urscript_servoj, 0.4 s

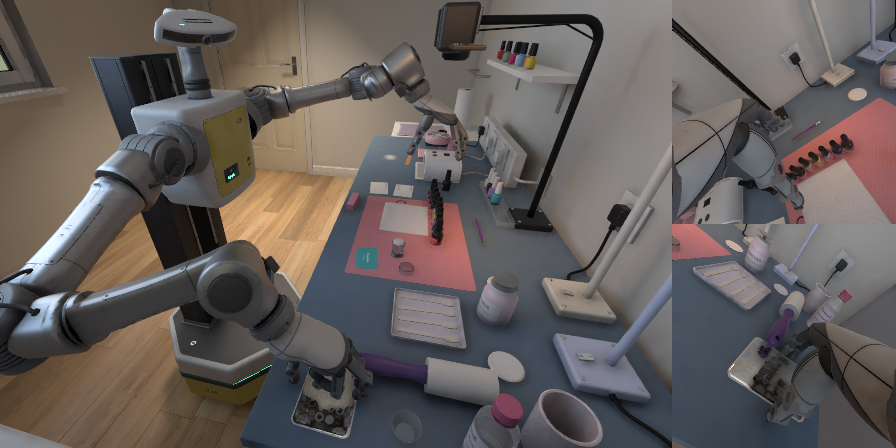R joints -1 72 5 123 58 -70 31, 534 -510 21, 1 0 -100, 100 0 1, 86, tips 10 0 134, 25 102 136, 7 102 136, -10 43 72. L joints 92 44 -66 105 65 -90 79, 691 41 219, 0 0 -100, -100 0 0, 104, tips 9 10 133, 25 -112 135, 7 -113 135, -11 -113 131. Torso joints 517. Camera 616 -774 486, -20 82 -53, 97 23 -1
servoj([-0.0206, 1.2636, 0.0857, 2.1426, 1.0090, -1.2139, 0.5455]) # right
rq_move(44) # right
set_thumb([0.010, 0.000, 0.134]) # right
set_index([0.025, 0.102, 0.136]) # right
set_middle([0.007, 0.102, 0.136]) # right
set_ring([-0.010, 0.043, 0.072]) # right
servoj([1.6098, 0.7663, -1.1593, 1.8287, 1.1350, -1.5638, 1.3802]) # left
rq_move(0) # left
set_thumb([0.009, 0.010, 0.133]) # left
set_index([0.025, -0.112, 0.135]) # left
set_middle([0.007, -0.113, 0.135]) # left
set_ring([-0.011, -0.113, 0.131]) # left
set_torso([0.517])

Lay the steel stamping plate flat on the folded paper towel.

servoj([-0.0277, 1.2467, 0.0711, 2.1377, 0.9858, -1.1988, 0.5413]) # right
set_index([0.025, 0.102, 0.135]) # right
servoj([1.6097, 0.7642, -1.1601, 1.8242, 1.1352, -1.5627, 1.3780]) # left
